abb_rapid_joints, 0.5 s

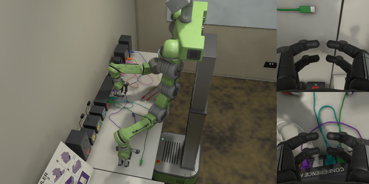R joints -26 5 36 63 128 146 69, 452 11 933, -17 3 -98, 17 99 0, 14, tips 19 -15 131, 18 15 131, -18 15 131, -18 -15 130. L joints 61 -1 25 86 124 143 -27, 275 544 925, 0 0 -100, -1 100 0, 13, tips 19 15 130, 18 -15 131, -18 -15 130, -18 15 131. Torso joints 826. Base. Camera -31 1261 2249, 20 -69 -70, -97 -24 -4
T_ROB_R: MoveAbsJ [-25.9,5.4,35.9,62.6,127.5,146.1,69.0], vmax, fine, tool0;
T_ROB_R: g_MoveTo 14.3;
T_ROB_R: Set_thumb [18.6,-15.0,130.7];
T_ROB_R: Set_index [18.4,15.3,130.6];
T_ROB_R: Set_middle [-18.4,15.2,130.7];
T_ROB_R: Set_ring [-18.4,-14.9,130.5];
T_ROB_L: MoveAbsJ [60.8,-1.4,25.5,86.4,123.8,143.0,-26.6], vmax, fine, tool0;
T_ROB_L: g_MoveTo 13.2;
T_ROB_L: Set_thumb [18.7,14.6,130.1];
T_ROB_L: Set_index [18.4,-14.6,130.6];
T_ROB_L: Set_middle [-18.4,-14.7,130.3];
T_ROB_L: Set_ring [-18.4,14.8,130.6];
Set_torso [825.9];
Set_base [0.0,0.0,0.0];

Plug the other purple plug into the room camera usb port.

T_ROB_R: MoveAbsJ [-42.6,3.1,26.9,79.0,130.8,140.9,116.6], vmax, fine, tool0;
T_ROB_R: Set_thumb [18.6,-15.5,130.7];
T_ROB_R: Set_index [18.4,15.3,131.0];
T_ROB_R: Set_middle [-18.4,15.0,130.5];
T_ROB_R: Set_ring [-18.4,-14.6,130.3];
T_ROB_L: MoveAbsJ [60.7,-1.4,25.5,86.4,123.8,143.0,-26.5], vmax, fine, tool0;
T_ROB_L: g_MoveTo 13.5;
T_ROB_L: Set_thumb [18.7,14.8,130.2];
T_ROB_L: Set_index [18.4,-14.8,130.7];
T_ROB_L: Set_middle [-18.4,-15.0,130.4];
T_ROB_L: Set_ring [-18.4,15.1,130.8];
Set_base [0.2,0.0,0.0];
